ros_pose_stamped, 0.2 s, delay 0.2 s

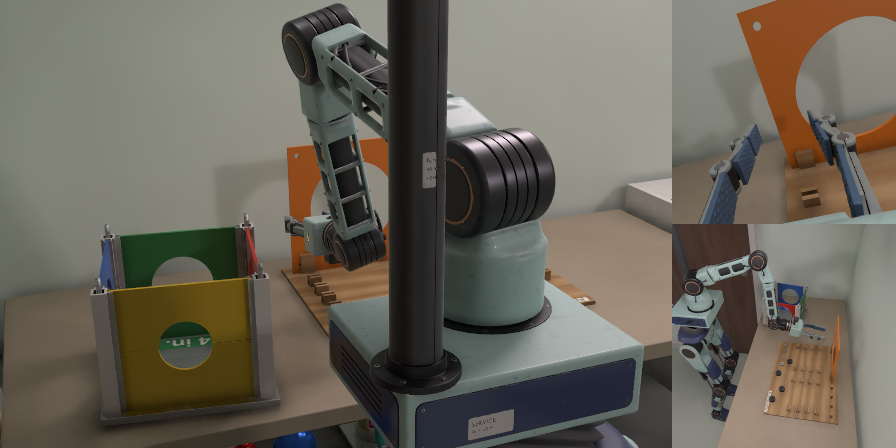R 727 -15 141, 99 -2 -17, -2 -100 -1, 62. Base. Camera -786 460 696, 89 -31 -33, -34 -94 -2
pose: {position: {x: 0.7269, y: -0.0152, z: 0.1413}, orientation: {x: 0.765, y: -0.011, z: 0.644, w: 0.003}}
gripper: {position: 0.0620}
base: {forward: 0.0000, left: 0.0000, turn_left: 0.000}

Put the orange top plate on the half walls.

pose: {position: {x: 0.7424, y: -0.0163, z: 0.1414}, orientation: {x: 0.760, y: -0.011, z: 0.649, w: 0.009}}
base: {forward: 0.0000, left: -0.0001, turn_left: 0.000}
